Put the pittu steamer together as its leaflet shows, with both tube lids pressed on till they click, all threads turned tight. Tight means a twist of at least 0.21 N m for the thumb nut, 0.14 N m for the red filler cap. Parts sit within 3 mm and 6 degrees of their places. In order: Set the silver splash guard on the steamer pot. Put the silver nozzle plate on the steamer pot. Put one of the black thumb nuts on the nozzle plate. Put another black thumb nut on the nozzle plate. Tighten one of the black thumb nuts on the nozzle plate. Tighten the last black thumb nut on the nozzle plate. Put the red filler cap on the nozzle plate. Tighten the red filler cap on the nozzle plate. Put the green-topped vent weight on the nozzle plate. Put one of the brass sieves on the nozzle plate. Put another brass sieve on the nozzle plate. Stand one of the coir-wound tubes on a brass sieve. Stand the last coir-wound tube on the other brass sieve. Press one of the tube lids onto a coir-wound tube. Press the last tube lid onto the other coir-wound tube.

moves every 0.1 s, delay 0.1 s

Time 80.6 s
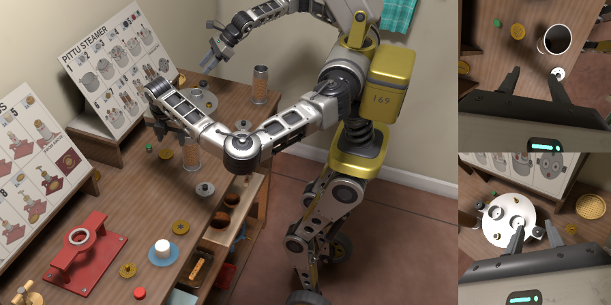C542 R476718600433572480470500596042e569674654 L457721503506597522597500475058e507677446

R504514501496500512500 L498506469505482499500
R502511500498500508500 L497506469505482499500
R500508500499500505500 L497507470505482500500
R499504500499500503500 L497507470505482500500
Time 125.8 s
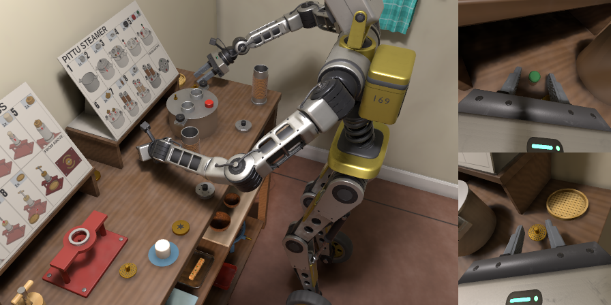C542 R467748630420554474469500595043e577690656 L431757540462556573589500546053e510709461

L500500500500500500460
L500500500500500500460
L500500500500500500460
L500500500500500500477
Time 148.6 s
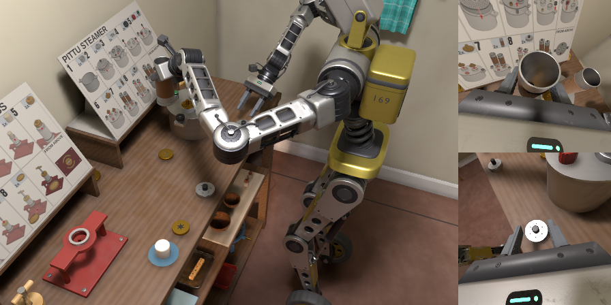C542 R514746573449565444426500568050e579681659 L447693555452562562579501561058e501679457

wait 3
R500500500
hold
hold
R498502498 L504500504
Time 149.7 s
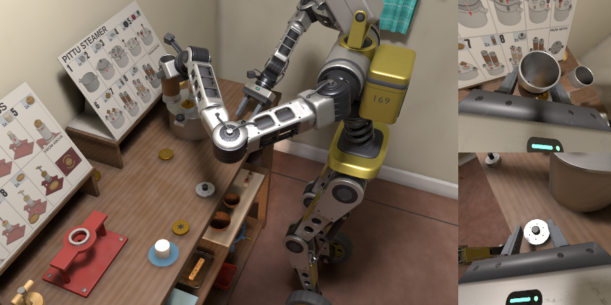C542 R513751570449566444426499567050e577685657 L452694559452561563579500561058e500680458

R498510498500500499460 L527508522501500500500
R499504499500500500460 L520514515
R500501500500500500470 L511519508
L504521503
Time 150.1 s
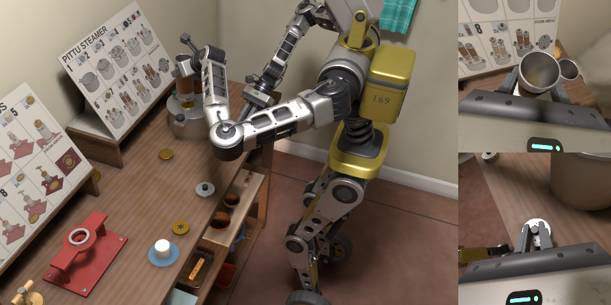C542 R512755570449566444426500567016e575688655 L462699567451561563579500561058e499682463

L501520501
L500515500
L500511499
L500509499
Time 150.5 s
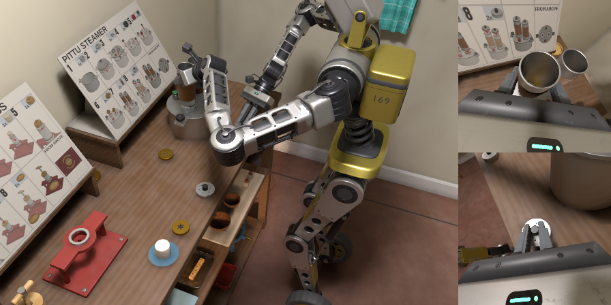C542 R512755570450566444426500567016e575688655 L462706568452560563579500561058e500686463

L500509500
L500509501
L501507500
L500504500
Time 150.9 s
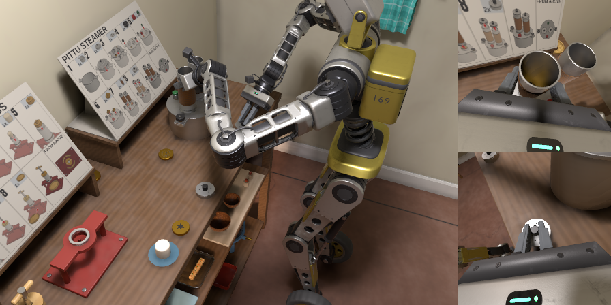C542 R512755570450566444426500567016e575688655 L462710567452561563579500561058e500688462

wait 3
L500500500
R500499500 L501502500
R500495500
R499489500500501500500 L500502500500500499514
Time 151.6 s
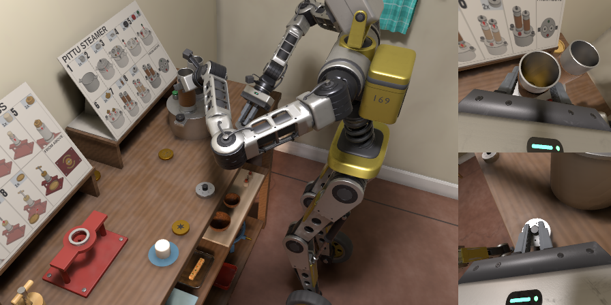C542 R512755570450566444426500567016e575688655 L462711567452561563579500561058e500689462

R497479500500502500500
R494470499500503500500 L500500500
R488461498500505500500 L503497497
R483456496500508500500e490478498 L506493492
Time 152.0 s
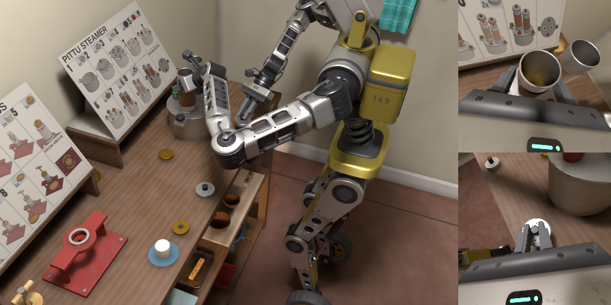C542 R511746570448566446427500569016e575684656 L462712567452561563579499561072e500689462

R479452495500509500500e486475495 L510487486e504490485
R477451494500510500500e484475492 L514483480e507488478
R475451494500512500500e483476489 L516486475500501500500e511488474
R474452494500513501500e481475486 L516492470500502500500
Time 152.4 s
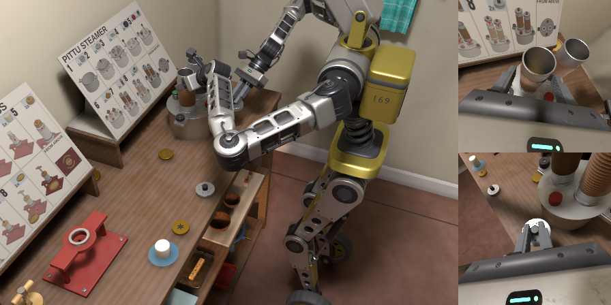C542 R503727568442566453437500578016e570673654 L466707562452561563579499561072e502686457

R474453494500512501500 L515502462500504500500
R473453494500512500500 L514511456499505499500
R473453494500512500500 L512518452499506499500
R473454495500511500500e485471479 L510522452499507499478
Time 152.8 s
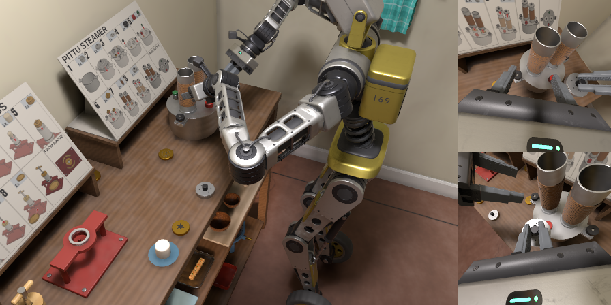C542 R491706565434566464452500588016e562663648 L473707546455561565582499557072e513681440

R473457497500509500500 L509525452498508499500
R475461499500508501500 L509526453498508499500
R478471501500506501500 L508528454499508499500
R482482504500504500500 L507528454499508500500
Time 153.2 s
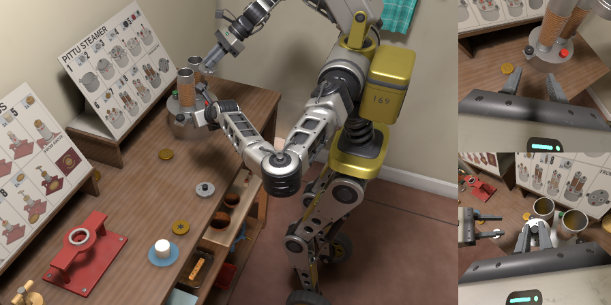C542 R480688564430566474465500594016e557652639 L477717525463563568588499548050e531673425

R487493506500502500500 L506528455498508500500
R493501507 L507529457498507500500
R497504505 L507530459499507500500
R499502502500501500500 L507531460499507500500
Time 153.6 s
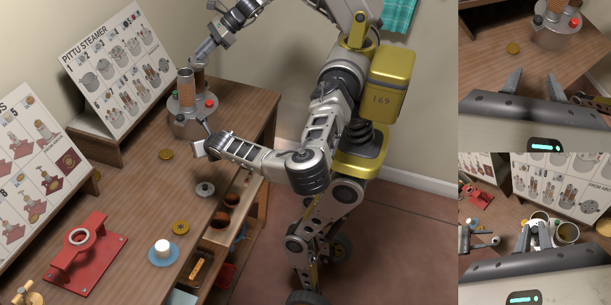C542 R474684566429566477469500595016e555651637 L480729506471565571592499539050e543666420

L505530468499505500500
L504528477499504500500
L502523488
L501516496
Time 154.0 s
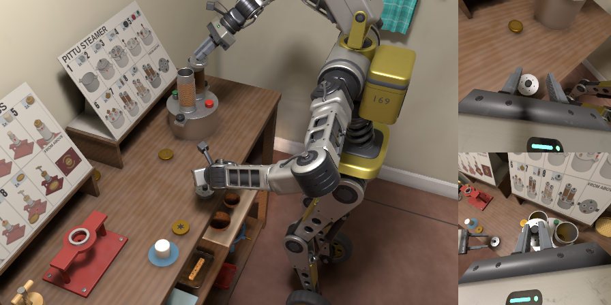C542 R474684566429566478470500595016e555651637 L483742492476565572595499532050e546666419

L500508500500501500500
L500503500
hold
hold
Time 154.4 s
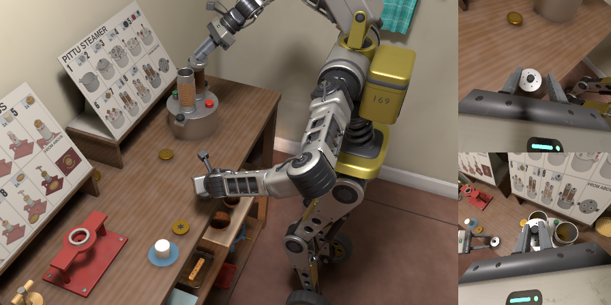C542 R474684566429566477470500595016e555651637 L483746491477565572595500530050e544668419

hold
R498500505 L498504500
R497501511 L497508500499500500500
R495502519 L497515502
R493503525 L498519505
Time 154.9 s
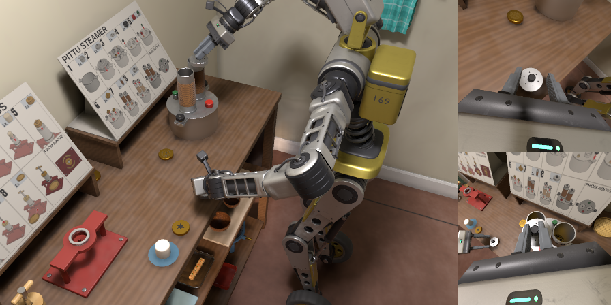C542 R473684568429566478470500595016e556651638 L482748491477566572595500530050e543669420

R492505530 L498517505
R492507529500500501500e512505514 L499511503500500500460
R494511522 L499505501500500500460
R497513512 L500502500500500500460
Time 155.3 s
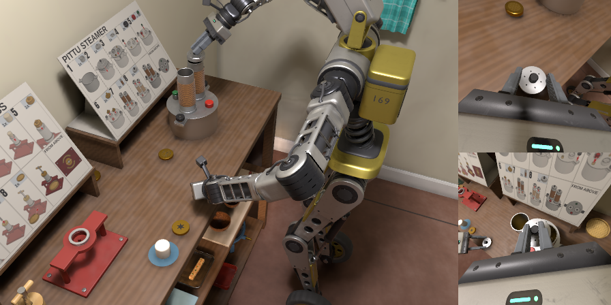C542 R470687580428566477470500595016e560654644 L481755493477566572595500530050e538672421

R499513505 L500501500
R500511501
R500510500
R500509500 L500500500500500500474
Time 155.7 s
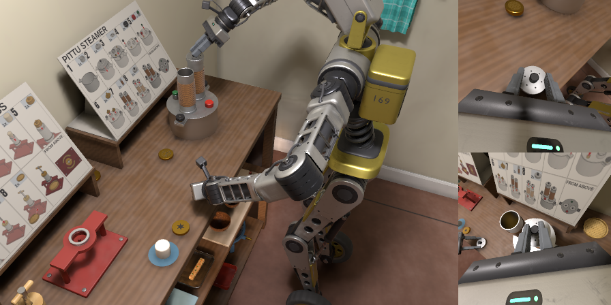C542 R469692583428566477470500595016e561657646 L481755493477566572595500530027e538672421

R500506500
hold
hold
R500504500
R500508500
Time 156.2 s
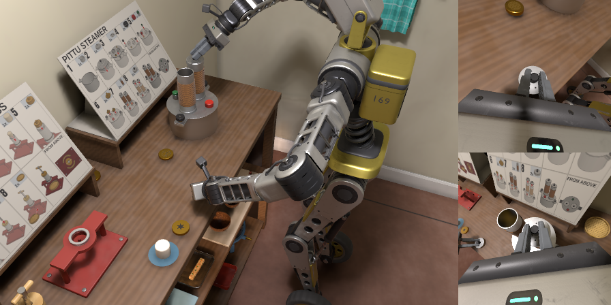C542 R469694583428566477470500595016e561658646 L481755493477566572595500530017e538672421

R500510500
R500513500
R500515500500500498500
R500517500
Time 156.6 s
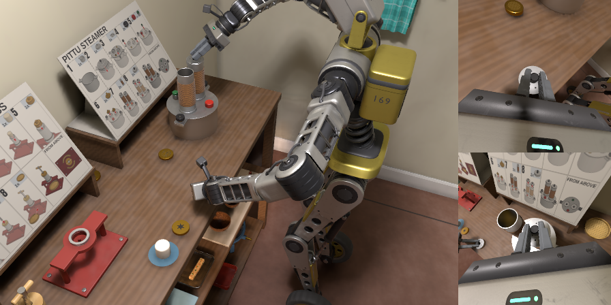C542 R469694583427564477470499595016e561659646 L481755493477566572595500530017e538672421

R500518500
hold
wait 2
R500514499
R500510499
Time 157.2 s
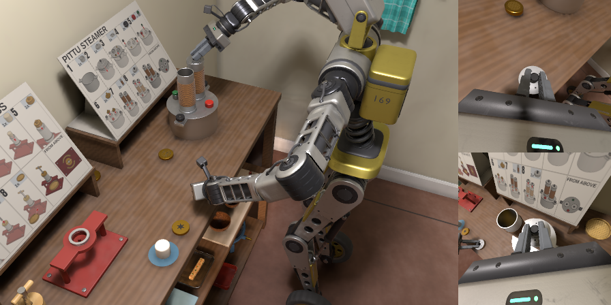C542 R469695583426563476470500595016e561660647 L482755493477566572595500530017e538672421

R500505499
R500501499
R500498499
R500496500
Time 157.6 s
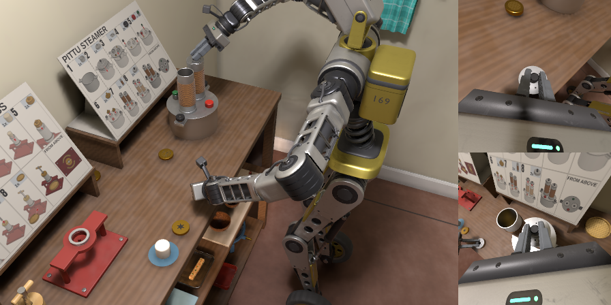C542 R469695583428565477470500595016e561659646 L481755493477566572595500530017e538672421

R500495500
hold
hold
hold
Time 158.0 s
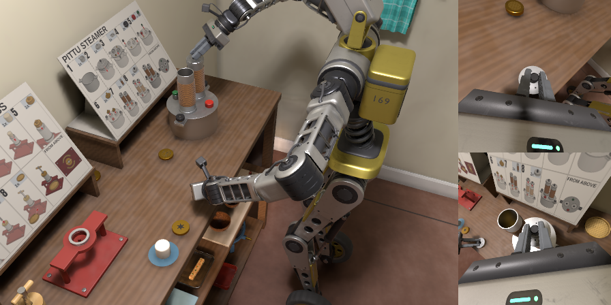C542 R469694583428566477470500595016e561659646 L481755493477566572595500530017e538672421

hold
R500501500 L500495500
R500503500 L500488501
L500479504500499500500
R501501500500500500520 L499471509500498500500
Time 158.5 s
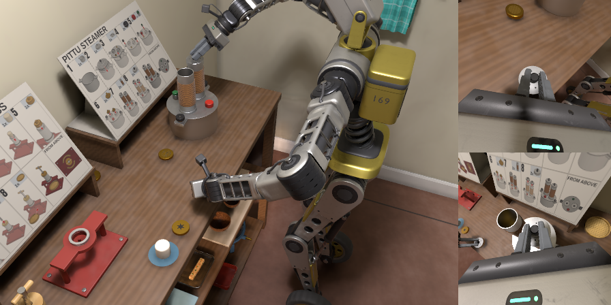C542 R469695583428566477470500595016e561659646 L481752493477566572595500530017e539671421

L499463517500496500500
R501499500 L499457524500495500500e510493496
R502495501 L499456530500494500500
R504489502 L498456533500493500500
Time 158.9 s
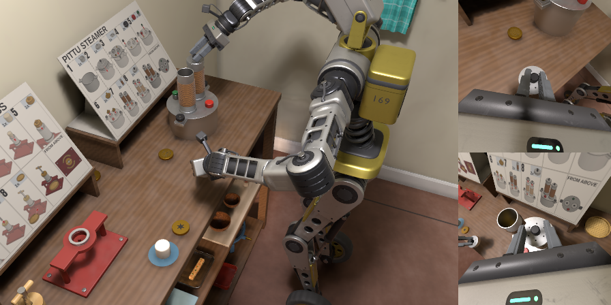C542 R470694583428566477470500595036e561659646 L481735501473566570593500536017e543667419

R507482504 L498459535501493500500
R511479508500501500500e512487507 L498460537501493500500
R517485517500503501500 L499461539500492499500
R522496526499504502500 L498461539500491500500
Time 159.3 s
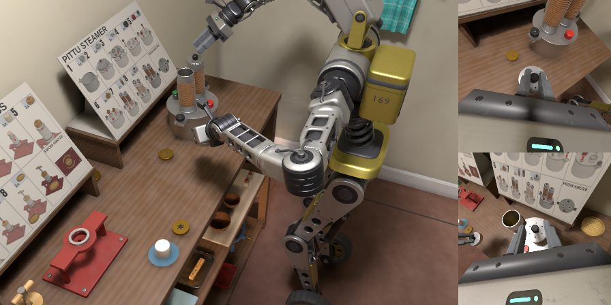C542 R473686586428565478471500596036e564655648 L480718516466566567589500545017e540668421

R524509534499505502500 L497463540501490500500
R526519540499507502500 L498465542501490500500
R527524541500508503500e540515523 L498467543500491500500e451513537
R526524540500507503500e541515520 L498468544500491500500e450507544
